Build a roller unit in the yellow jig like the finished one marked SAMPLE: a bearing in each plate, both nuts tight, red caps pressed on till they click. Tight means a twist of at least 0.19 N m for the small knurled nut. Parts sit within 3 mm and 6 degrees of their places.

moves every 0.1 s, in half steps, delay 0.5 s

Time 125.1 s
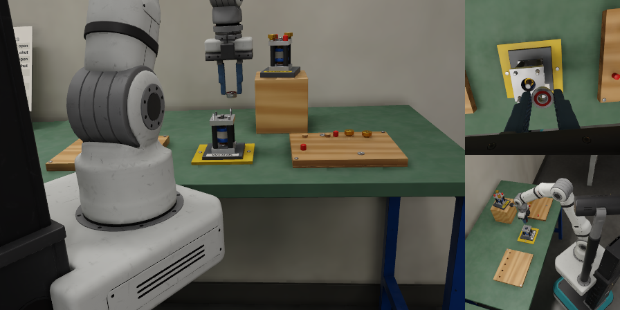C519 R492553533501600501600500491029e469443460

R500516500
R500532500
R499544498
R500544500
R500534500
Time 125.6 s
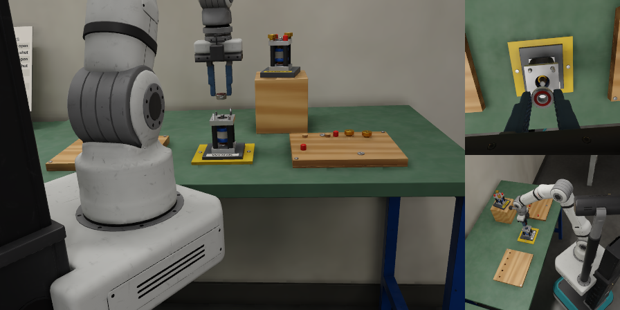C519 R488554533500600500600500491029e467442460

R500520500
hold
hold
hold
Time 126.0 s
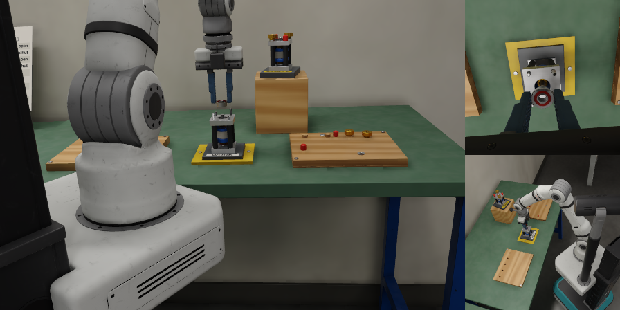C519 R488560533500600500600500491029e467444463

R500504500
R499508498
R499508498
R500508500
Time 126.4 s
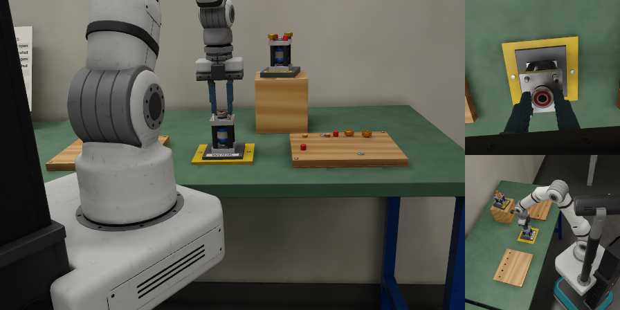C519 R488565533500600500600500491029e468445466

R500508500
R500508500
hold
hold
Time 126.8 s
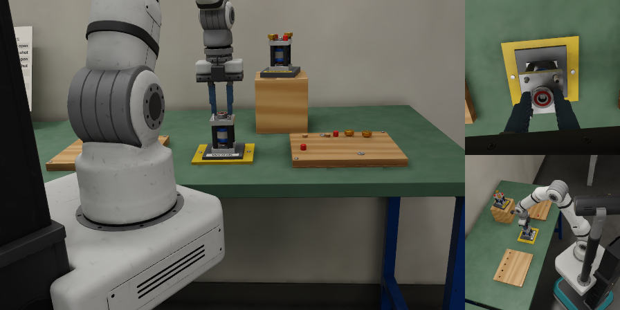C519 R488566533500600500600500491029e468446466

hold
R500500500500500500514
R500500500500500500509
hold
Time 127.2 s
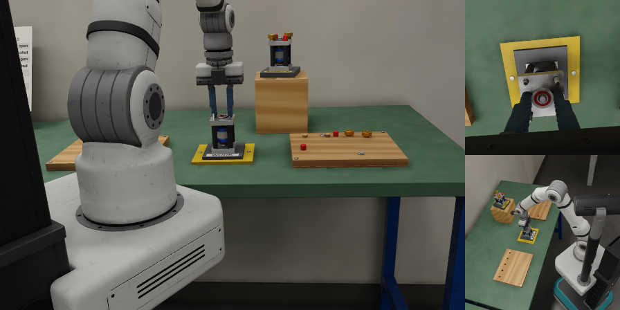C519 R488568533500600500600500491029e469446467

hold
hold
hold
R500486500
R505474501
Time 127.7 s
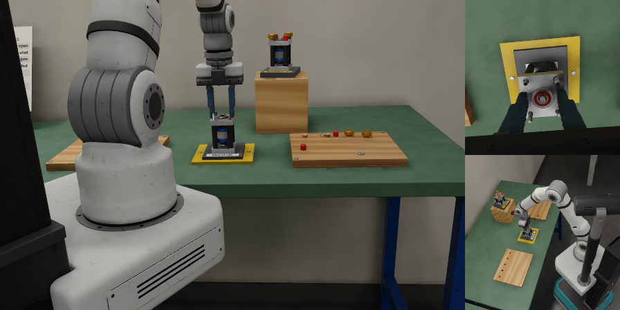C519 R488568533500600500600500491038e469446467

R527462507502492499500
R554462513500482500491
R582480522500472500500
R601506527500464500500
R609524529500462500500
R611534528500464500500
